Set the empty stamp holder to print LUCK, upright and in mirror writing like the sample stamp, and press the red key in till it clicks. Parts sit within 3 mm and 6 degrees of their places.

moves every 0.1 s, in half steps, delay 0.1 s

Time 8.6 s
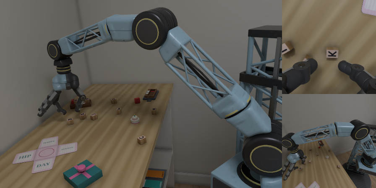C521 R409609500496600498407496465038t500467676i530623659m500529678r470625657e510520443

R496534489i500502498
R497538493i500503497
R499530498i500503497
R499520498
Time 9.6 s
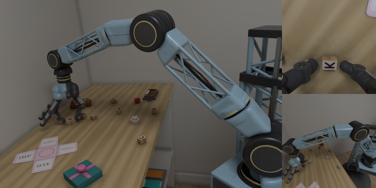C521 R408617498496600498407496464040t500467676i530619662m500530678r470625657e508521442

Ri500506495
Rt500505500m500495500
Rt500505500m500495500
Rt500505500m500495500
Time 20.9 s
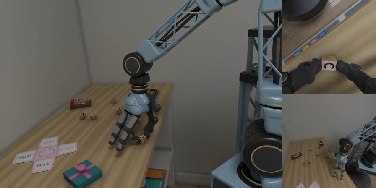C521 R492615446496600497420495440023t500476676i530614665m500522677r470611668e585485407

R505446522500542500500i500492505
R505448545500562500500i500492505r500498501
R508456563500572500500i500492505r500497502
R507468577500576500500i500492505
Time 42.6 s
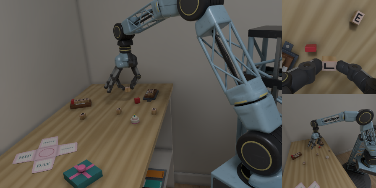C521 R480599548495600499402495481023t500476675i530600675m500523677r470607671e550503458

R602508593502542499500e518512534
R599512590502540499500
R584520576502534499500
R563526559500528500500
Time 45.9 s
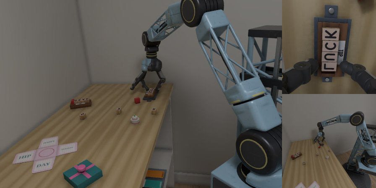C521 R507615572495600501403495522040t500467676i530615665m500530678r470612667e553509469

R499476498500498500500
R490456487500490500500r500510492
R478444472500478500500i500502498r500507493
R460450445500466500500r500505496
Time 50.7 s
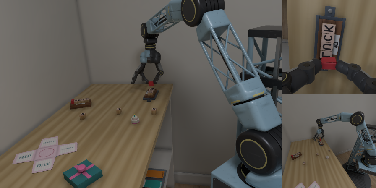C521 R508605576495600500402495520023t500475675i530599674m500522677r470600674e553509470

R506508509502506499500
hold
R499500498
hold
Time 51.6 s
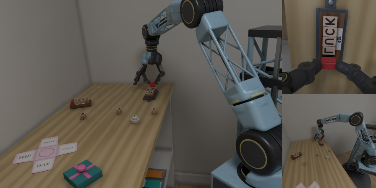C521 R508607577495600501403495522022t500476675i530596676m500521677r470596676e552510471

R500522500
R500518500
R500510500
R500508500
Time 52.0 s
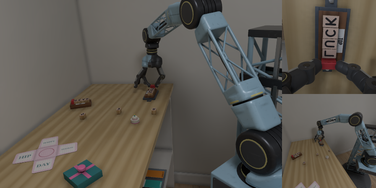C521 R508612577495600501403495522022t500476675i530594676m500521677r470594676e552511472

hold
hold
hold
R500508500
R500514500
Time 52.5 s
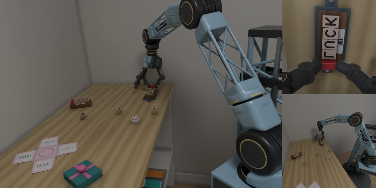C521 R508612577495600501403495522022t500476675i530594676m500521677r470594676e552511472

R500518500
R500520500
R499518498
R501514497
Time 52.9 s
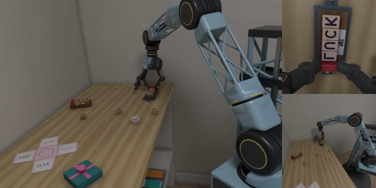C521 R508614577495600501403495522022t500476675i530594676m500521677r470594676e552511472

hold
hold
R500504500t500507498m500489496
R500500500t500499500m500499500
Rm500501500
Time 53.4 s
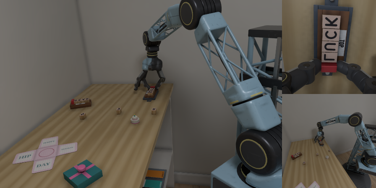C521 R508615577495600501403495522023t500476675i530594676m500522677r470594676e552511473

Rt500499500
Rm500501500
Rt500499500i500502499m500501500r500502499
Rt500495500i500506498m500506500r500506498
Rt500491500i500515492m500509500r500517491
Ri500517491m500510500r500520489
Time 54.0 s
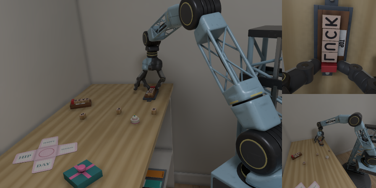C521 R508615577495600501403495522033t500471675i530600674m500527677r470601673e552511473

Rt500496501i500516490m500509501r500519488
R500494500t500501501i500518487m500501501r500516488
R502470499t500504501m500497501
R501450497t500505500
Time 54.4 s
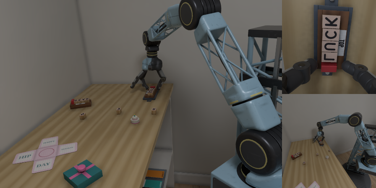C521 R508613577495600501403495522041t500468676i530621660m500532678r470622659e552511472

R499456498t500506500m500495500
Rt500506500m500494500r500501499
Rt500506500i500501499m500494500
Rt500505500m500494500
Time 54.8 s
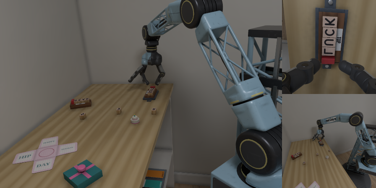C521 R508608577495600501403495522029t500474676i530624657m500526678r470624657e552510471

Rt500506500m500494500
Rt500505500m500494500
Rt500505500m500494500
Rt500505500m500494500
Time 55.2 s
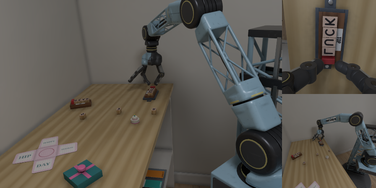C521 R508608577495600501403495522016t500480676i530625657m500519678r470624657e552510471

Rt500505500m500494500
Rt500505500m500494500
R500504500t500505500m500494500
R500506500t500505500m500494500
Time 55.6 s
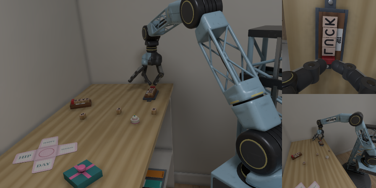C521 R508608577495600501403495522004t500485676i530625657m500513679r470624657e552510471

Rt500505500m500494500
Rt500501500m500498499
Rt500506497i500497503m500490495r500498502
Rt500514494i500493506m500479490r500493506
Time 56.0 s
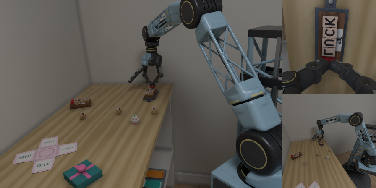C521 R508609577495600501403495522000t500488676i530625657m500508678r470624657e552510471

R500500500t500515493i500493506m500477489r500493506
R500506500t500509497i500492506m500487495r500492506
R500510500t500502499i500492506m500497499r500492506e507502506
R502514499t500501499i500492506r500492506
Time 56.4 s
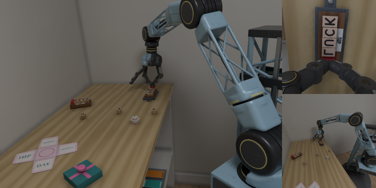C521 R508609577495600501403495522000t500489676i530615664m500508678r470615664e553510472

R501516502t500501499i500492505m500497498r500492505
R500520500i500495503r500494504
R501524502t500508496i500498501m500486493r500498501
R501526502t500515493i500498501m500474487r500498501
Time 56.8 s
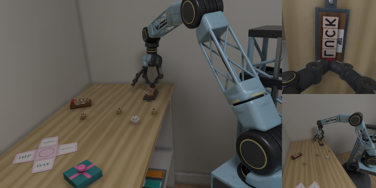C521 R508610577495600501403495522000t500490674i530608669m500509677r470608670e553510472

R499528503t500518491i500494503m500469483r500494503
R499528503i500492505r500492504
Ri500492505r500492504
Ri500493504r500493504
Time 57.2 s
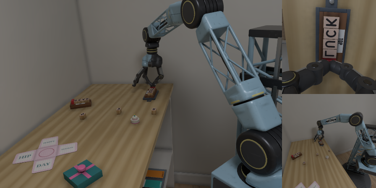C521 R509610577495600501403495522000t500491673i530601673m500508677r470601673e553511472

Rt500518493r500495503
R497524503i500498501m500470484
R497506503t500508497i500507496m500482491r500506497
R496482501t500489501i500517490m500505498r500517490
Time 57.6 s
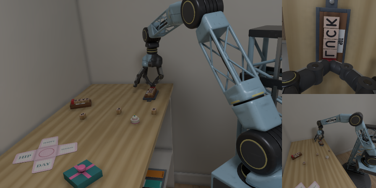C521 R509610577496600501403495522000t500491674i530597675m500508677r470596676e553511472

R498452501t500480502i500522485m500521501
R502424499i500521485m500523501r500516489
R502410499t500482501r500514490
R500412500t500489501r500511492
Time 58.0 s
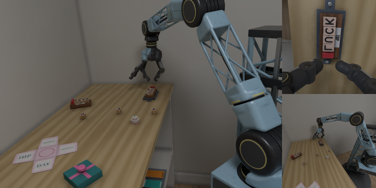C521 R508597577495600501403495522032t500473676i530622659m500528678r470617663e554509470

R500420500r500508494
R500438500t500497500i500501499
R500460500
R500476500
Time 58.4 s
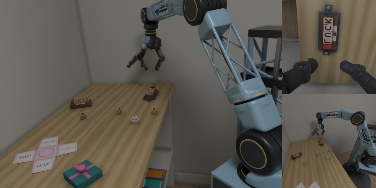C521 R508585577495600502403495522041t500467676i530624657m500531678r470624658e555508468

hold
hold
hold
hold
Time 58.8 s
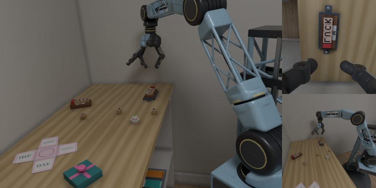C521 R508583577495600501403495522041t500467676i530625657m500531678r470624658e555508468

hold
hold
hold
hold
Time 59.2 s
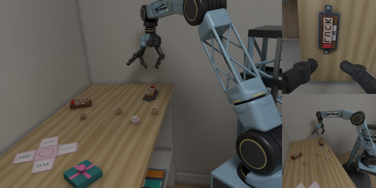C521 R508583577495600501403495522041t500467676i530625657m500531678r470624658e555508468

hold
hold
hold
hold
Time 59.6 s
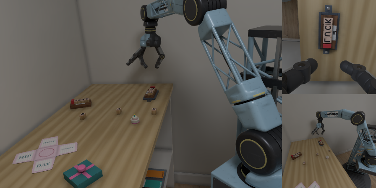C521 R508583577495600501403495522041t500467676i530625657m500531678r470624658e555508468

done
